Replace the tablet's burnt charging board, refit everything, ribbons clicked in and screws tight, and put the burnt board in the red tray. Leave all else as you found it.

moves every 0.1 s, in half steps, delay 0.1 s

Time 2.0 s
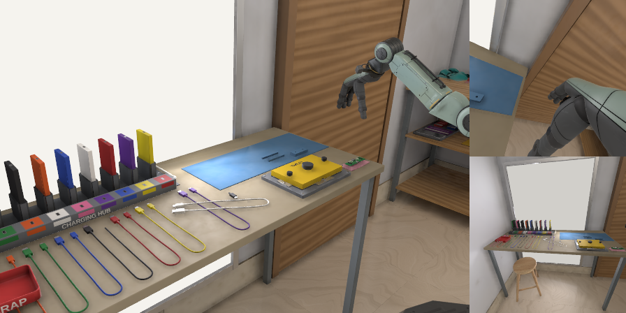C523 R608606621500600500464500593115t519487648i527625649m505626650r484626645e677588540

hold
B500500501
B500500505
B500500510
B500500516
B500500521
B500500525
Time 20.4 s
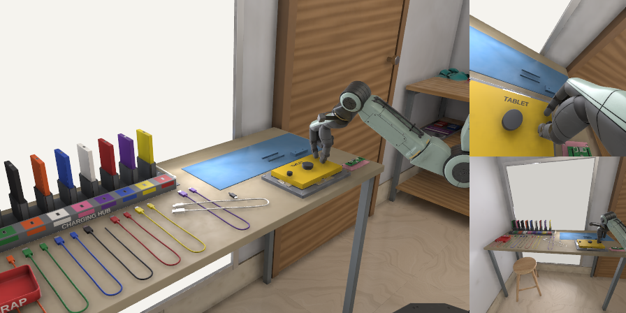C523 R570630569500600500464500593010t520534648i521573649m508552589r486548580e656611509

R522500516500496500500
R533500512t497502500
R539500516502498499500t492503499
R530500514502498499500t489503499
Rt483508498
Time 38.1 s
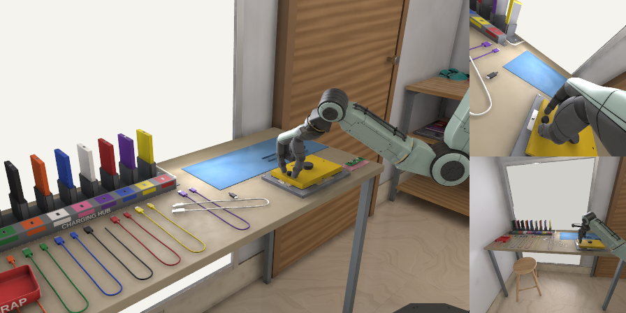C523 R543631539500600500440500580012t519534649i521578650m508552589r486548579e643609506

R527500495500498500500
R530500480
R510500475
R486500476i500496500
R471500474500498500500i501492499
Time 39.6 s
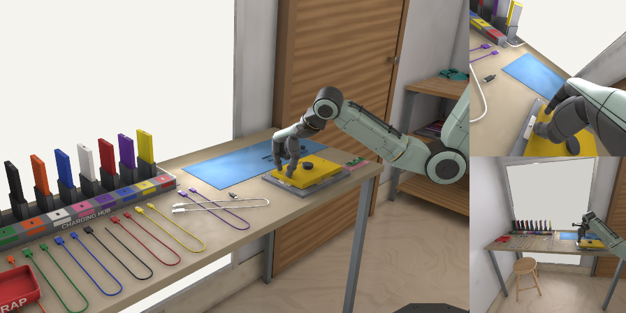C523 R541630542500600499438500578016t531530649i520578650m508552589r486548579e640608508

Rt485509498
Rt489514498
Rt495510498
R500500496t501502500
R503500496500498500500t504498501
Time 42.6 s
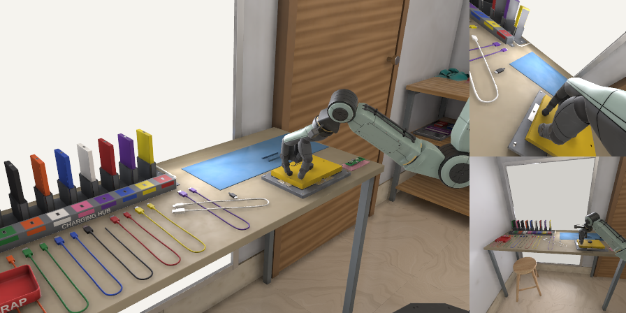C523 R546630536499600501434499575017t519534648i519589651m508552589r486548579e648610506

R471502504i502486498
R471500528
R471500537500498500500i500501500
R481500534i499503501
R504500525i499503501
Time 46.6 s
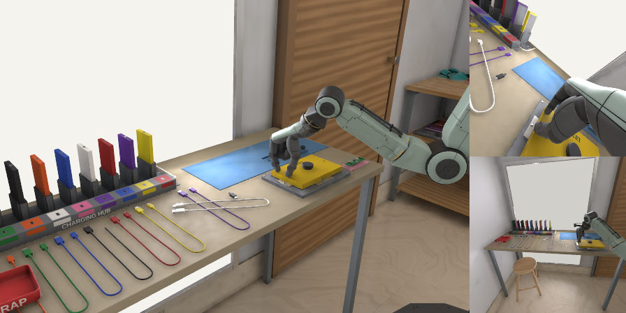C523 R540630542500600499426500568013t531533649i520578650m508552589r486548579e641608509

R540502504t484502500
R532502488t479500500
R513502482501498497500t476495500
R495500485t484499498
R489502488t499499500
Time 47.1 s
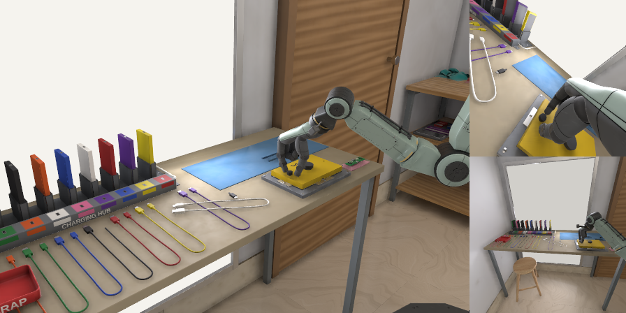C523 R545630540499600500426500567011t516535648i520578650m508552589r486548579e647610507

Rt505500501
R499500498
R500500500500498500500t504500500i500501500
R500500500
Rt501500500
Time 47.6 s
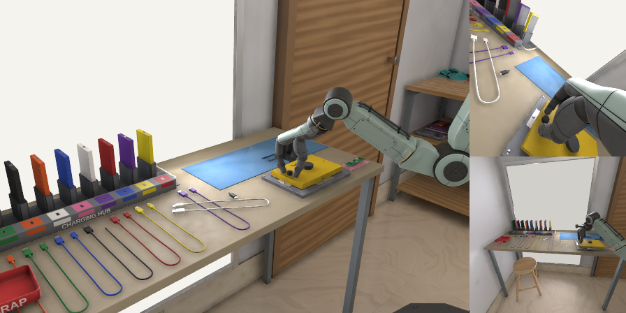C523 R543631539500600500425500566012t519534649i520578650m508552589r486548579e646609507

R500500500t500504500i500496500
Rt500505500i501495500
Rt500505500i501494500
Rt500504500i501495500
Rt500499500i501495500
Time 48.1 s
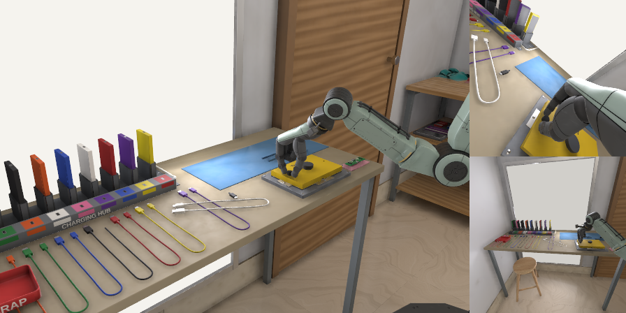C523 R543631539500600500425500566005t520539649i521573650m508552589r486548579e646609507

Rt500502499i500497499
Rt501508497i501492497m500500498r500500498
R500500500t501514496i502488495m500499496r500500496
R500496500t501514496i502487495
R500494500500496500500m500500496r500500497
R500494500500486500500i502487496m500500496r500500497
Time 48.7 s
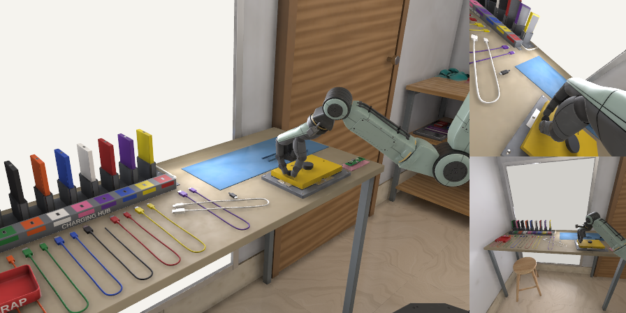C523 R543631539500600500425500566002t520540648i522571650m508551586r486549576e646609507

R500492500500476500500m500500496r500500497
R500492500500466500500m500500496r500501497
R502498499500460500500m500500496r500501497
R500502500500462500500
R501500502500470500500m500501497r500501497
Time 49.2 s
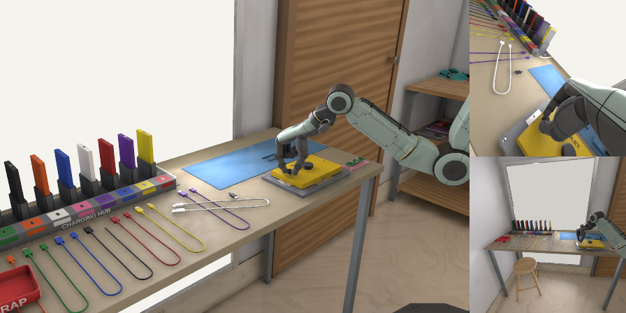C523 R543629539500600500411500545002t520540648i522571650m509552579r486549571e647609509

R501500502498480501500
hold
Rm500502499r500502499
hold
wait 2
R502494499
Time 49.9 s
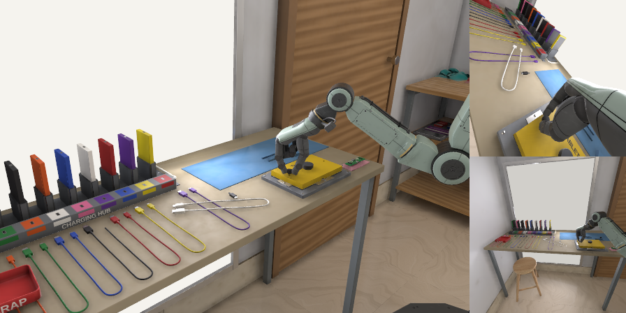C523 R543629539500600500405500530003t520540648i522571650m509554576r486552568e647609510

R500488500
R500484504
R503482514500502500500
R508482538500506500500
R514486563500508500500
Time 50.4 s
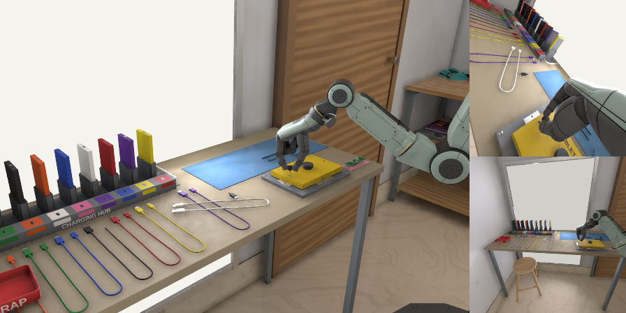C523 R544626540500600500405500531003t520540648i522571650m509554576r486552568e646609511

R518492585500510500500
R522498601502512499500
R523500607502514499500
R522500605500516500500
R522504605500514500500
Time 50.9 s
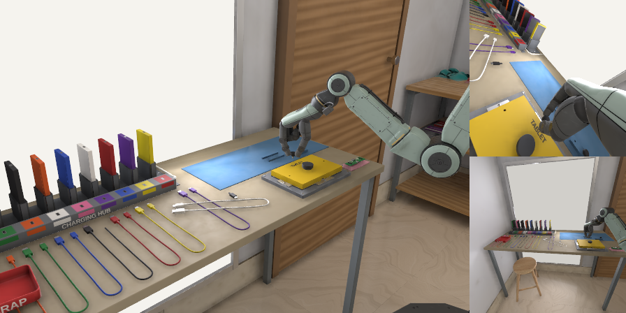C523 R548624561500600500408500539003t520540648i522571650m509554576r486552568e644608518

R522508605502514499500
R521516599502514499500
R518524589502512499500
R513528565503508501500
R509528540503506501500
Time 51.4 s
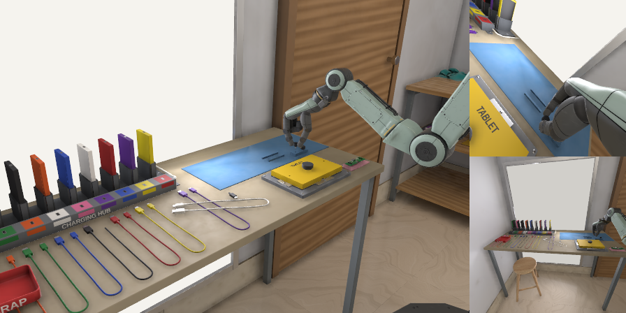C523 R555628592500600499415501552003t520540648i522571650m509554576r486552568e641605528

R504522516
R499514503
hold
hold
hold
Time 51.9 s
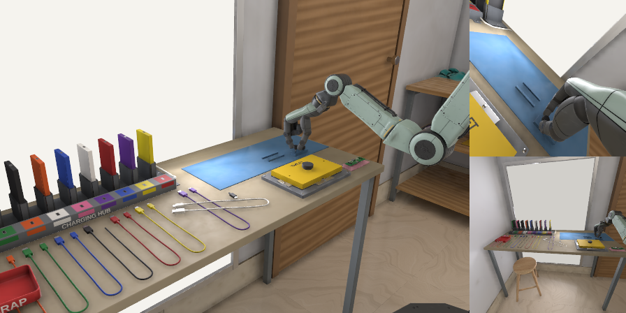C523 R556633598500600500416500554003t520540648i522571650m509554576r486552568e642605529

Rt502513496
hold
hold
R500504500
R500506500
R499508498
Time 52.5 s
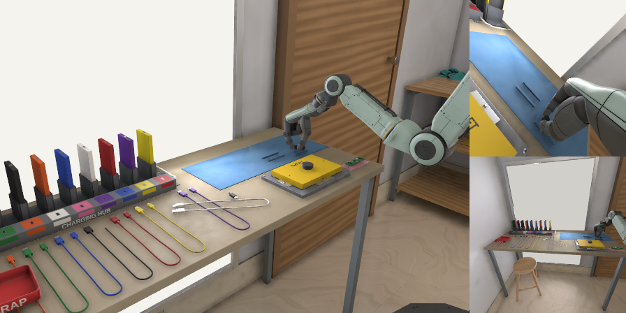C523 R556633598500600500416500554003t520540648i522571650m509554576r486552568e642605529

R499508498
R500508500
R500508500
hold
R500502500
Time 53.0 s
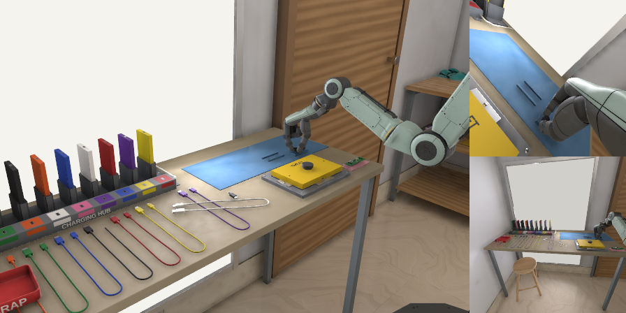C523 R555636598500600500416500554003t520540648i522571650m509554576r486552568e642605529

hold
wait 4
Rt501506498i501494498
Rt500499500i500499500
Ri500501500
hold
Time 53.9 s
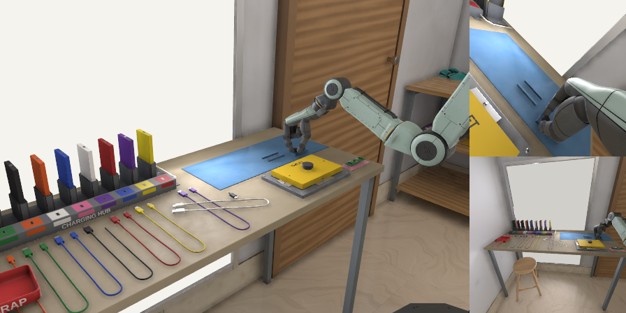C523 R555636598500600500416500554005t520539648i522572650m509554576r486552568e642605528

R500496500t501500500i500501500
R500490500t500499500i500501500
R499480498t500495500i499505500m500500501r500500501
R500474496t500491500i499509500m500501504r500498505
R501472484t500489500i498511500m500498508r500499506
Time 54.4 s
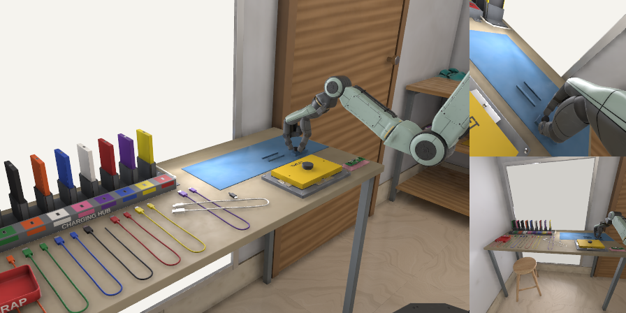C523 R555634597500600500416500554009t520537648i522575650m509554576r486552568e642605529

R503472467500498500500t500490501i499510500m500496507r500499506
R506474441500496500500m499499507r500499506
R509480419499494498500t500497500m499500506r500498505
R509488406499494498500r500498504
R508496400498494501500
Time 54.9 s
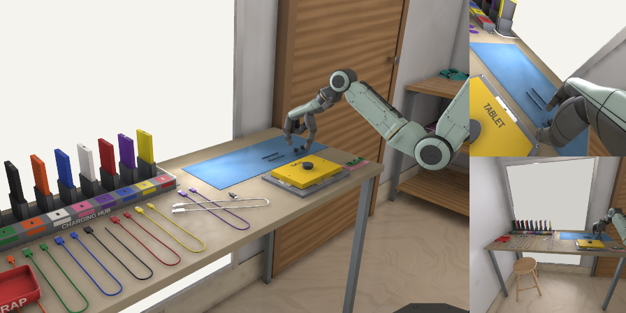C523 R556627588500600501415499553027t520524649i520588650m508552586r486550577e644607524

R508500400498492501500
R507500402499492498500
R508500418499494498500
R506502436
R503508462
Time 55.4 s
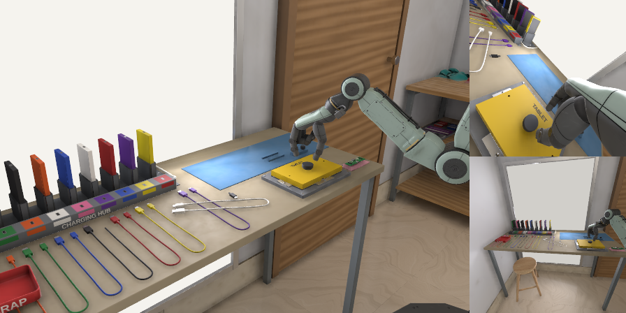C523 R559626559500600501412500547027t520524649i520588650m508552589r486548580e653611512

R501512484497498499500
R500516496
R500518500
R500516500
R500510500
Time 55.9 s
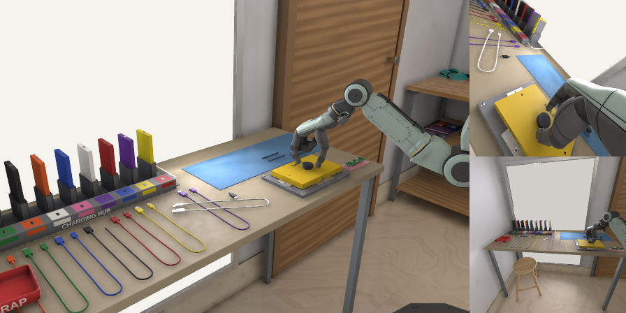C523 R559629553500600500411500546027t520524649i520588650m508552589r486548580e656611509

R500504500
hold
hold
Ri499500500
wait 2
Rt500503500i500496500
Rt500505500i501494500
Ri501494500
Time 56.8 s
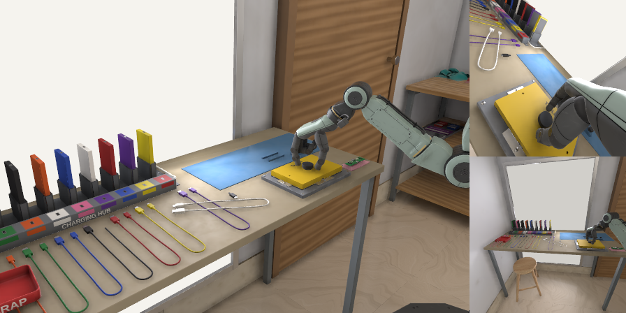C523 R559631553500600500411500546026t520524649i520588650m508552589r486548580e657611509

Rt499504500i500494500
Rt499504500i500494500
Rt500504500i500493500
Rt500502500i500495499
R500502500t501509498i502488497m500500498r500501497
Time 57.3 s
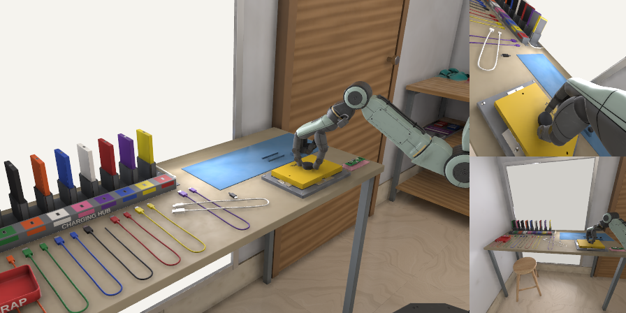C523 R559630553500600500411500546017t519530649i520581651m508552589r486548580e657611509

Rt502517495i503482494m500500496r500500496
Rt502519495i503481494
Rt502520495i503480494m500500496r500500497
R500498500m500500496r500500497
R500496500m500500496r500500497
R500490500m500500496r500501497
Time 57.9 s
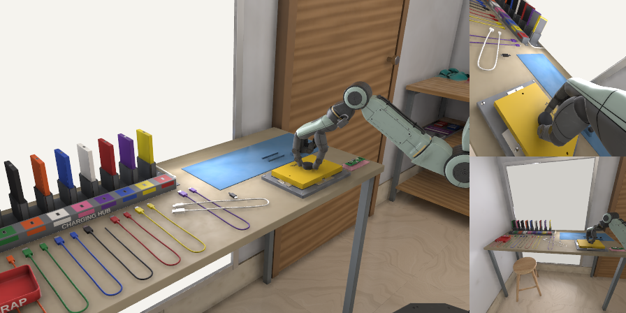C523 R559631553500600500411500546016t520531648i521579650m508552584r486549575e657611509

R500484500m500500496r500501497
R500480500
R498478501m500501497r500501497
R496480500
R481486503
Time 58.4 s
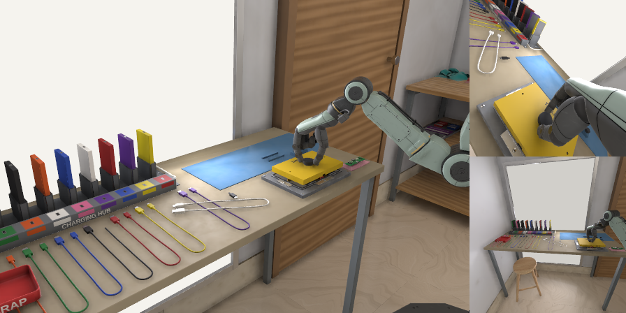C523 R559626553500600500411500546016t520531648i521579650m508553577r486550570e655611510

R460492509m500501499r500502499
R436496515
R413498519
R401500521
R397500523
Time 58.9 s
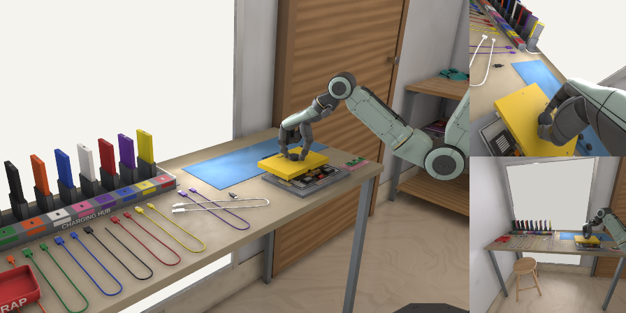C523 R548624556501600500411501546017t520531648i521579650m508554576r486552568e642608515

R397498523
R397496523
R397498523
R397500523
R401502521
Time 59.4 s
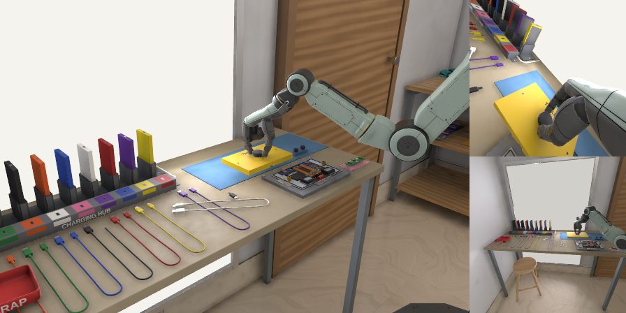C523 R517624563502600499411502546017t520531648i521579650m508554576r486552568e619597523

R409506519
R418512519
R428520516
R442526514
R465530506
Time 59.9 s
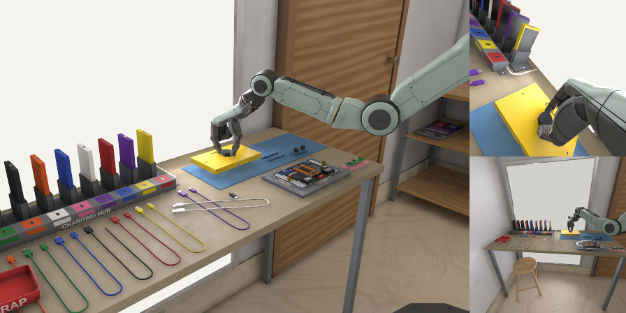C523 R492627568502600499411502546017t520531648i521579650m508554576r486552568e600581529

R486528503
R498522501
R500514500
hold
R502502499
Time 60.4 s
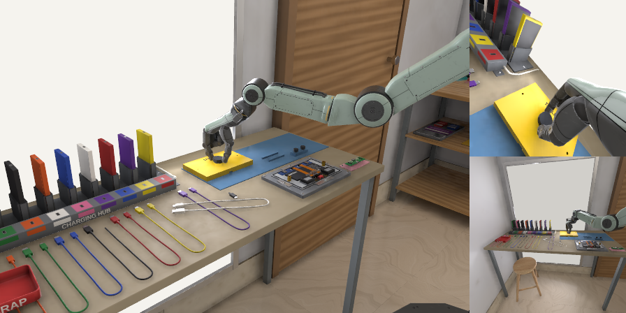C523 R487634569501600500411501546017t520531648i521579650m508554576r486552568e597577530

hold
hold
hold
Rt502514497i502486497
Rt500504499i500496499
Rt500499500i500501500
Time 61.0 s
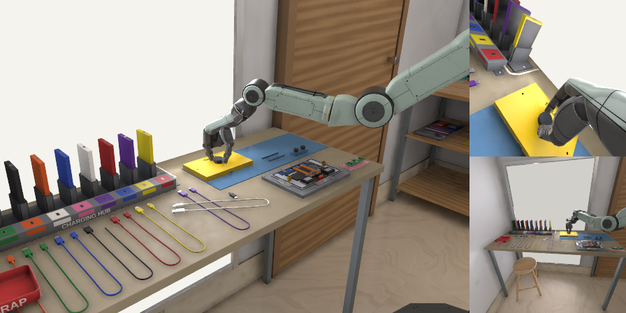C523 R488634569500600500411500546017t520531649i521579650m508554576r486552568e597577530

R500502500
R500498500t500499500
R500490500i500501500
R500482500t500497500i500503500
R500476500t500494500i499507500m500499505r500498504
R500480500t500496500m500499507r500499506
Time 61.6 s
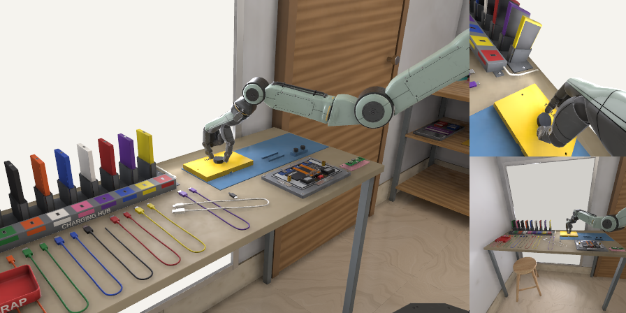C523 R488633569500600500411501546021t519528649i520582650m508554576r486552568e597577530

R498486501t500499500m500500507r500499506
R498492501m500500507r500499506
Rm500499506r500498505
Rr500498504
Rm500500502
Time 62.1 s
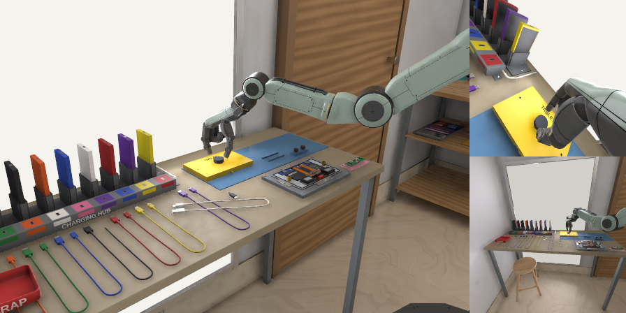C523 R488629569500600500411500546027t519525649i519588650m508553587r486549577e597577530

Rm500500502
Rt500496501i500505501r500500501
Rt500485502i499517501
Rt500474501i500526500
Rt500470498i500525498
Rt500478497i501519497
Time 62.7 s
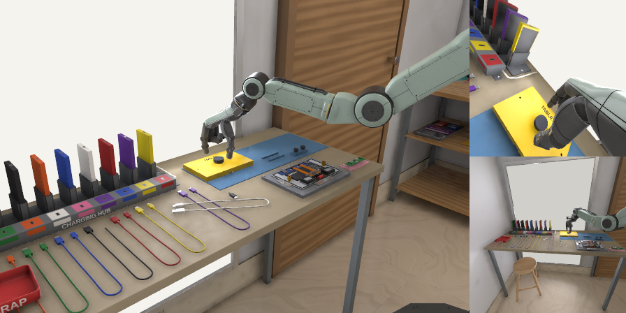C523 R488629569500600500411500546051t519509651i519607652m508552590r486548580e597577530

hold
hold
hold
R505500497t501501501i500498501
R513500495500502500500t500504501i499495501
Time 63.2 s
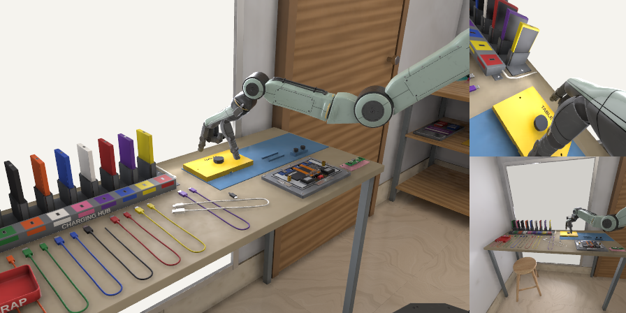C523 R488629569500600500411500546081t519487648i520623649m508552590r486548580e597577530

R531500491500506500500t500508501i500491501
R549500486501508502500t500510501i500490500
R567500482500510500500t500509501i500490500
R581500479500514500500t500506500i500491500
R588500478500516500500t500504498i500490498
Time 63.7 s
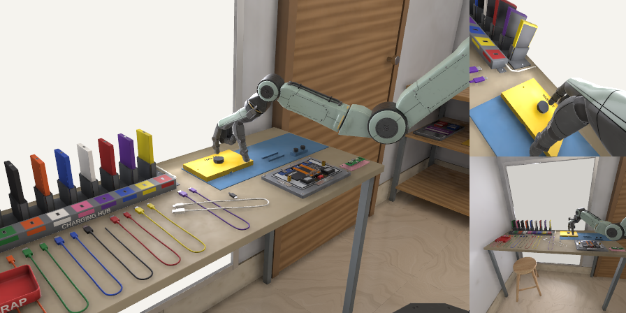C523 R498629566499600500414499551063t519498650i520610650m508552590r486548580e606587526

R589502477499514498500t500503498i500490492
R589502477499514498500t500506500i501490487
R591502476499516498500t500508500i502492484
R589500477499516498500t500509495i502492489
R589500477501514497500t501511487i502492494
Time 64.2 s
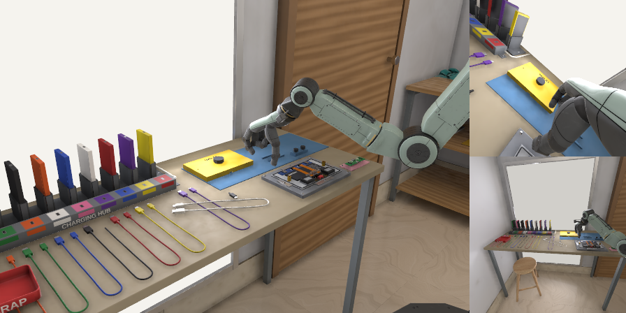C523 R525629559498600500423498564043t520509649i521591633m508552590r486548580e626602518

R591502476501514497500t501511482i501490499
R589502477499516498500t502510486i501490500
R589504477499516498500t501509492i500495500
R587508476499514498500t501510498i501495500
R579516478499514498500i500496500
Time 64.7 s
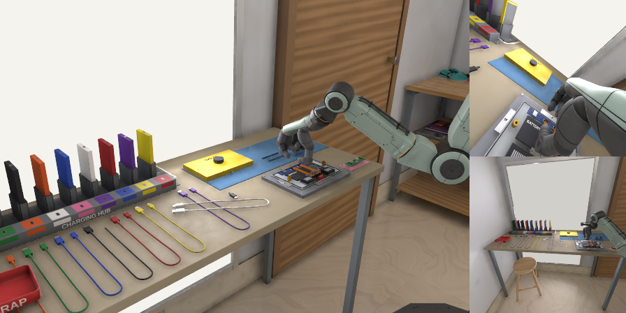C523 R548629554498600501432498574021t522525629i523578631m508552590r486548580e646609510

R565520483499512498500t500506500
R544526489t500507500
R524528495499504498500t500499499i500497499
R510526497t500502498i501494498m500500497r500500497
R502524499t500500499i500501500m500501500r501500500
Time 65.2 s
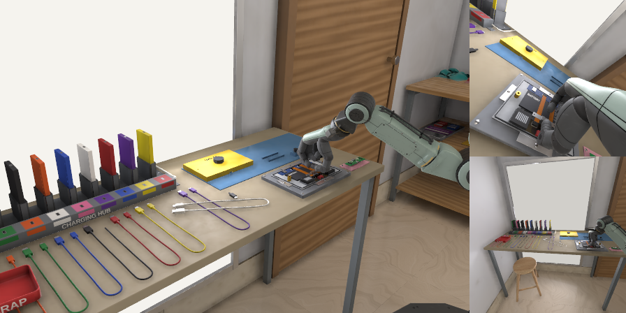C523 R563635550499600501439499580009t522534629i524573630m508552590r486548580e662612505

R500518500t500503501i500502501m500500501r500500501
R500512500t500501500i500501500m500500501r500500501
R500506500t501504498i501495498m500500497r500501497
Rt500502500i500501500m499500500r500500501
Rm500500501r500500501
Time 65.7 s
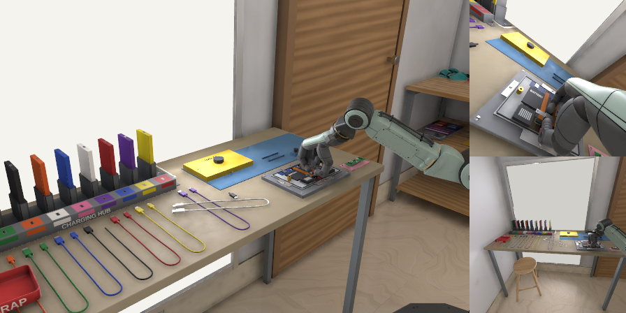C523 R563639550499600501439499580004t523539627i525571629m508552588r487549578e663612505

Ri499503501m500500502
hold
Rt500499501
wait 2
Rt500503500i501497500
Rt500504500i501495500
Rt500504500
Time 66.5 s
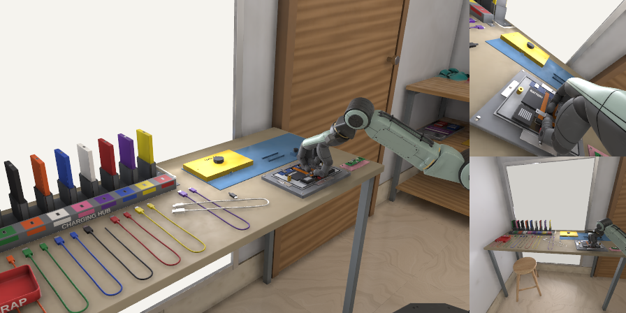C523 R563639550499600501439499580003t522541628i524572630m508552589r487548580e663612505

Rt500503500i500495500
Rt500497500i500495500
Rt500498500i499500500
Rt500502499i500499499m500500499r500500499
Rt501506498i501496497m500500496r500500497
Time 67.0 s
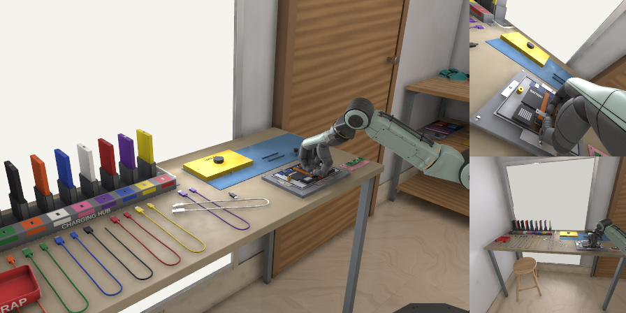C523 R563639550499600501439499580000t522541628i524568631m508552589r487549579e663612505

Rt501507498i501494497r500500496
Rm500500496
Rt500506498i501493497m500500496r500500497
R500498500m500500496r500500497
R500496500m500500496r500500497
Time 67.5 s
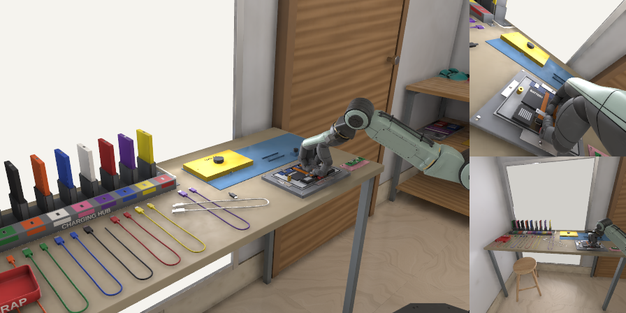C523 R563639550499600501439499580000t523544628i525567630m508553584r487549575e663612505

R500494500m500500496r500501497
R498488501
R498482501m500500497r500501497
R488482508
R471484519m500501498r500501498
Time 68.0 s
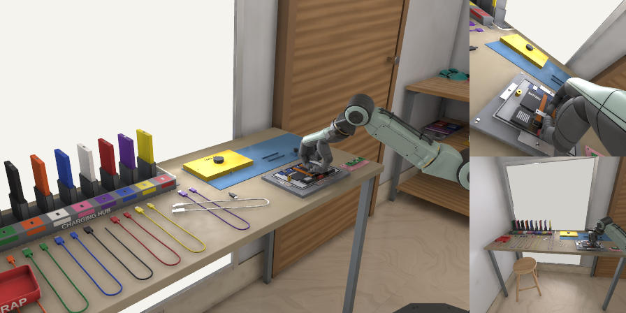C523 R563636550499600501439499580000t522544628i525567631m508553578r487550570e662612505

R453488531
R434492542t501507497m500501499r500502498
R421498549
R416500551
R417506553
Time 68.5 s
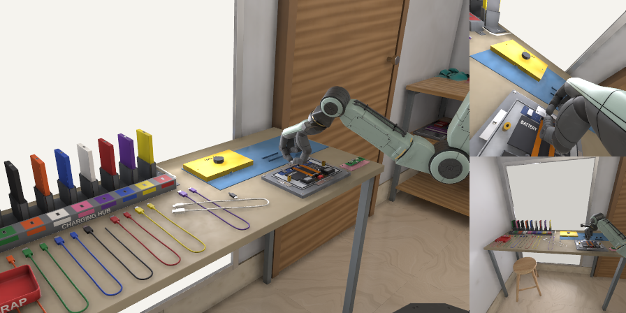C523 R546634560500600500439500579000t522544628i525567631m508554576r487552567e646609511

R419514552
R429520545
R446524534
R466528522
R485528510
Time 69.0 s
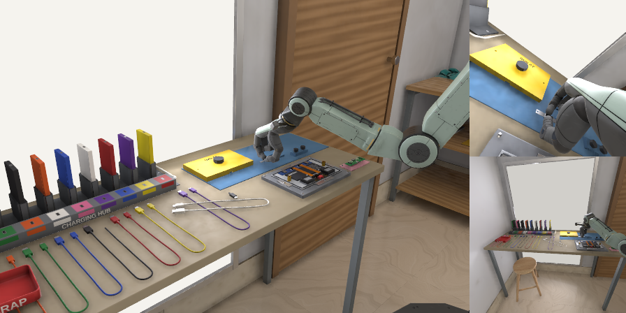C523 R528639572500600500439500580000t522544628i525567631m508554576r487552567e628602519

R495524503
R500518500
R500510500
hold
hold
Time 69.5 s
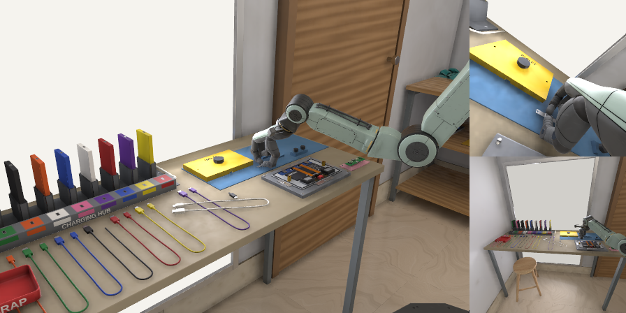C523 R526643573499600501439499580000t522544628i525567631m508554576r487552567e627602520

hold
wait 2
R500502500500498500500t501503499i501497498
Rt500499500i500499500
Ri500501500
Rt500499500
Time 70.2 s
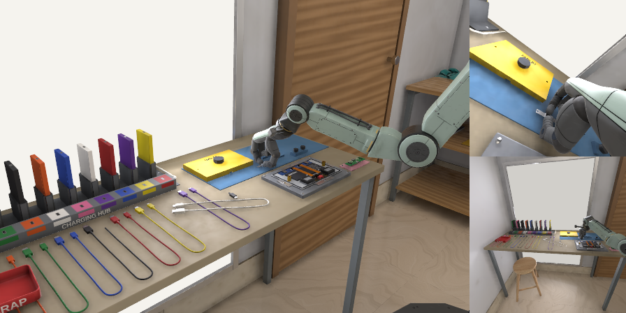C523 R526643573499600501439499579000t522543628i525567631m508554576r487552567e627602520

R499496498t500499500i500502500
R500490500t500499500
R500480500t500495500i499505500m500500501r500500501
R503474496t500492501i498509499m500499506r500498505
R512472487t500489502i498511500m500498509r500498506
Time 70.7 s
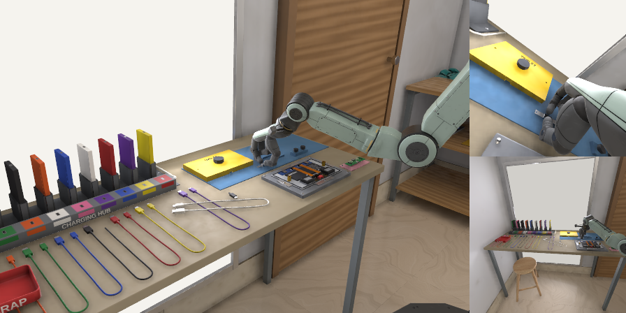C523 R526641573499600501439499579003t522540628i524570631m508554576r487552567e627602520

R521472476t501489502i499511500m500499509r500499506
R537474457502498499500t500494500m500500507r500499506
R553480440502496499500t500498499r500499506
R562488428m500500502r500499504
R565496425500496500500m500500501r500499502
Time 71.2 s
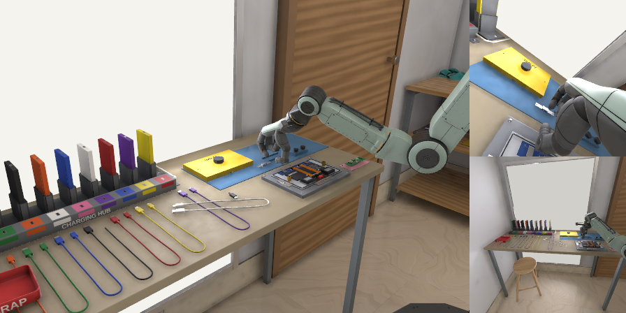C523 R534634564498600502438498578021t522528629i523584630m508552588r487549577e634605515

R567500424
R567502424500496500500
R561504429
R553506440499496498500
R536510460
